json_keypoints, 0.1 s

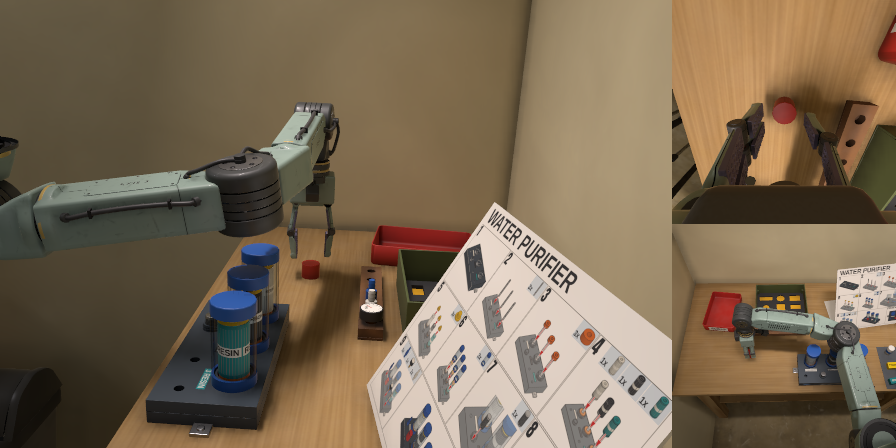R 727 274 62, 0 0 -100, 98 -17 0, 52. Base. Camera 530 -863 459, 20 94 -29, 98 -20 4
{"arm": {"points": [727.4, 274.4, 181.9, 692.1, 280.5, 61.9, 762.9, 268.1, 61.9]}, "base": [0.0, 0.0, 0.000]}

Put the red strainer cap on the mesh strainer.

{"arm": {"points": [728.4, 274.1, 165.9, 693.0, 280.1, 45.9, 763.8, 267.7, 45.9]}, "base": [0.1, 0.1, 0.000]}
